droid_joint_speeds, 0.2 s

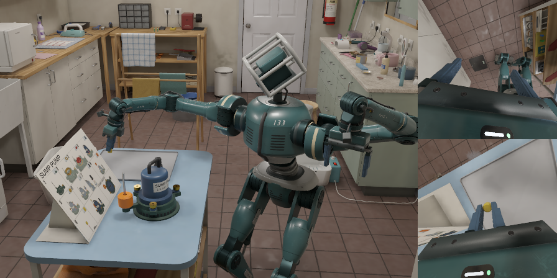R joints 97 89 -88 85 -106 93 -117, 386 -636 133, 9 -26 -96, -94 -35 0, 19. L joints 168 70 -135 102 119 -115 29, 331 402 318, 0 0 -100, 0 -100 0, 110. Torso joints 323. Base. Camera 1560 784 924, -74 -55 -39, -59 80 0

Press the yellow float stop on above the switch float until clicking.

[0.05, -0.41, 0.15, 0.15, 0.02, 0.36, 0.43, 1.00, 0.00, 0.00, 0.00, 0.00, 0.00, 0.00, 0.00, 0.00, 0.000, 0.000, 0.000, 0.00]
